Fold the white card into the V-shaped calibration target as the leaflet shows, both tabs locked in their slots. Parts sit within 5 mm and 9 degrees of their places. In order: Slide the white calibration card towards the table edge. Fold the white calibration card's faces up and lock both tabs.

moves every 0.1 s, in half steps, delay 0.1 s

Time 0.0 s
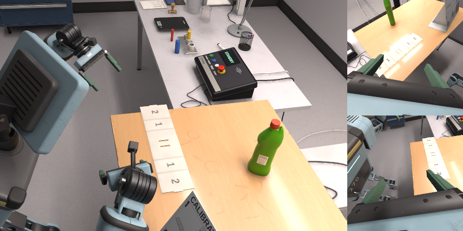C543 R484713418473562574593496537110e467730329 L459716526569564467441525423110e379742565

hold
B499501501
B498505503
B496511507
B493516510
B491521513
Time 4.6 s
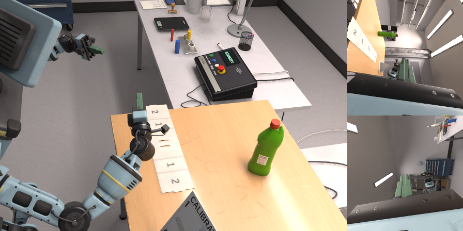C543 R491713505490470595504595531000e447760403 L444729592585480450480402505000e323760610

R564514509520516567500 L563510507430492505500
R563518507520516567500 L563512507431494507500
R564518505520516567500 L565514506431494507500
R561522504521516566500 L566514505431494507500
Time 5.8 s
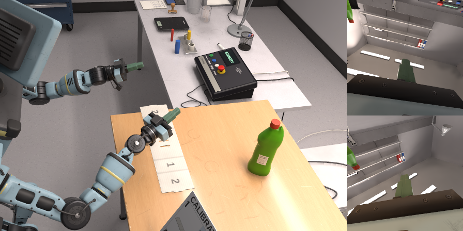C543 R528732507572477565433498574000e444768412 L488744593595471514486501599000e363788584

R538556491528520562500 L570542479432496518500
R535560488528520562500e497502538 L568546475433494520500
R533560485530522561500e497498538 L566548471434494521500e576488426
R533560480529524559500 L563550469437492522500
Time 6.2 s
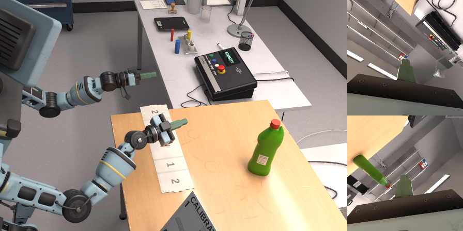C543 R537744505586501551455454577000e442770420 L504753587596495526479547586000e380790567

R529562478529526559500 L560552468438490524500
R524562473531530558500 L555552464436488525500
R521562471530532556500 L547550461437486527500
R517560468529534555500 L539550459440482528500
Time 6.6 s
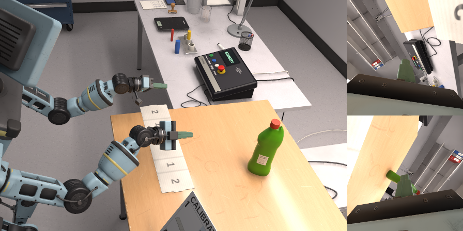C543 R543758500588531536498426567000e441769430 L517764580592525528463576554000e396784551

R513558466530534552500 L533546460443480528500
R510556463530538552500 L526542455444478530500
R505552463527538551500 L517536455446476531500e546436484
R497544470524536546500 L509528457453476527500e535444502
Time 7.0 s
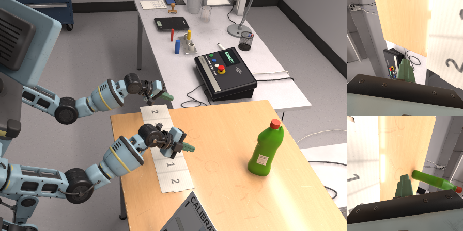C543 R545770492578558524544422544000e441766438 L524774570579556524441580512000e409771539

R493536474520532537500 L500522466463478524500
R494524480514524526500 L498512474474484519500
R495518487509514518500 L499506480482490512500
R499508494505508509500 L500504491491494505500
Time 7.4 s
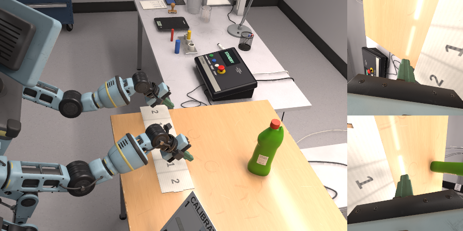C543 R544778487566573518570432521000e443760442 L524778563566573518429568483000e415761538

hold
L500500500500500500500
L500498500
R501502497 L502500499
R504510491 L508510489500502500500
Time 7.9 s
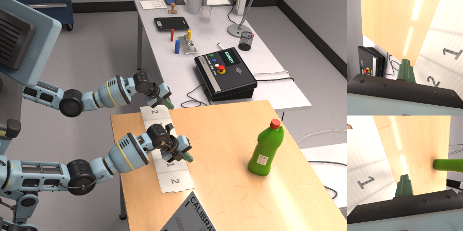C543 R544778487565574518572433519000e443759442 L524778563565574517428567480000e416759538

R510518485500502500500 L516522478500504500500
R512526484500504500500 L516530475500504500500
R510526488500504500500 L511532483
R503528494 L506528490500502500500
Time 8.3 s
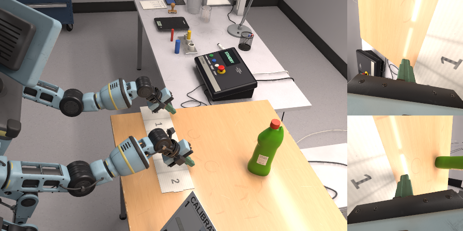C543 R546783484565575516572433518000e443760441 L527783559565574516428567482000e416758537

R502522499 L503524496
R500518500 L500518500
R500512500 L498512501
L500506500
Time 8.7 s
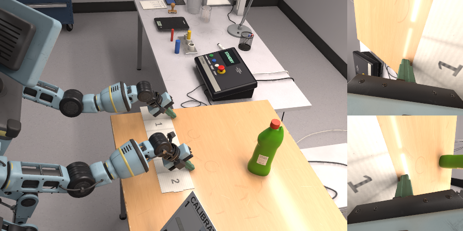C543 R547787483565575516572433517000e443761441 L527788558565574516428567482000e416758537

L500502500
hold
hold
R500506500
R500510500
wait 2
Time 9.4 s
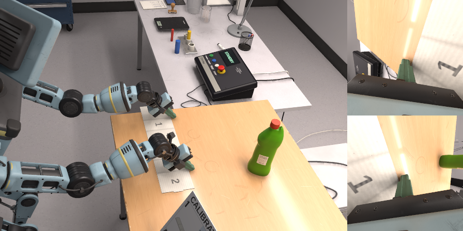C543 R547787483565574516572433517000e443761441 L527788558565574516428567483000e416759537

R492510498e497512490 L493504499
R482508496 L485506497e487528500
R471508493 L474506494e480538501
R461508491 L461506491e474546498
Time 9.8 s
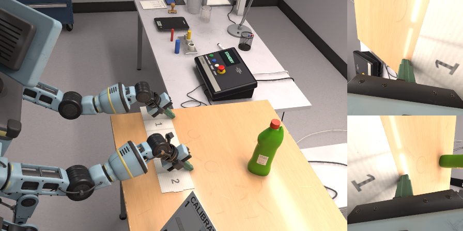C543 R545787483566574516572432517000e442764440 L525788557566574516428568483000e415761537

R450510488 L449506489e466556500
R443510487 L443508487e461560498
R438510486499500503500 L440512485e459556499
R436512486 L437512484e458552506
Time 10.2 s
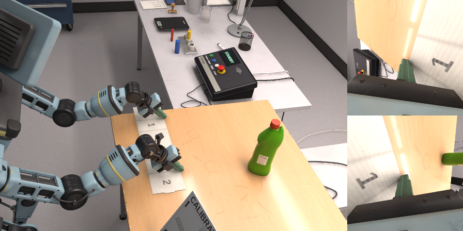C543 R534787480566573516571432517000e436773436 L514787555566573516429568482000e408773537

R436514486 L437514484e457548505
R436514486 L438514486e459542495
R437514484 L437514484500500504500e459540488
R437514484 L437514484e458538486
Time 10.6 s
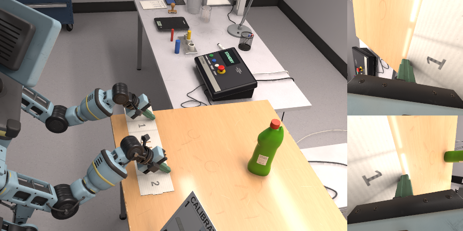C543 R521786477567573516571431517000e429783433 L501787552566573516429568482000e399783537

R438514486 L438512486e458536486
R438514486 L438514486e458532486
R443514487 L443514487e462526488
R451514490 L452514487e468522490
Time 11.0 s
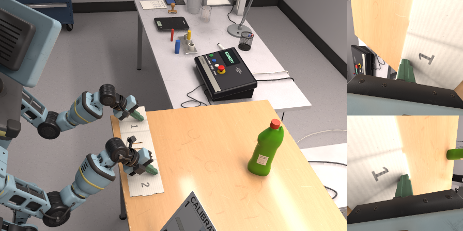C543 R510786474567573516571431517000e421790429 L490787549566573516429568483000e390790534

R464514492 L464514492
R472514494 L474514494
R482514496 L482514496
R490514498498498505500
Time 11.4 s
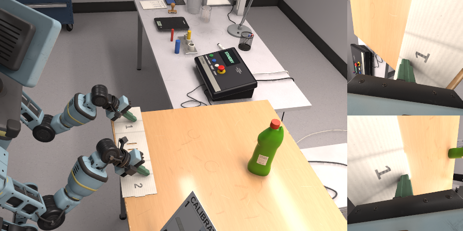C543 R502786472567573516571431517000e416794427 L482787547567573516429568483000e385794532

L495514498
hold
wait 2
R496512500 L496510497
R493510499 L492508498
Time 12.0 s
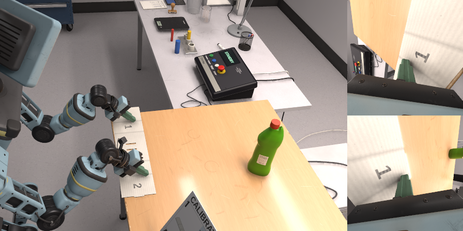C543 R501787472566573517571432517000e416794427 L481787547566573516429568483000e384794532

R488510499 L487508498
R485510497499498503500 L482510496499498503500
R480510497 L474510494499496503500
R478510496497496504500 L471510493499496503500
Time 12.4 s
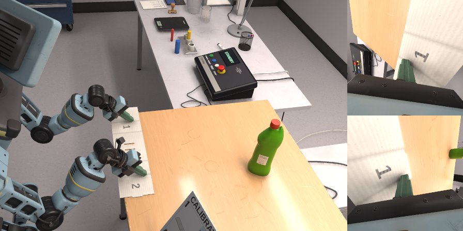C543 R499786472566573517571432518000e415795427 L478787546566573517429568482000e383795531

R478512496498496505500 L471510493
R480510497 L474510494500498504500
R486510499499498503500 L479510495
R488510499499498503500 L486510496497498504500
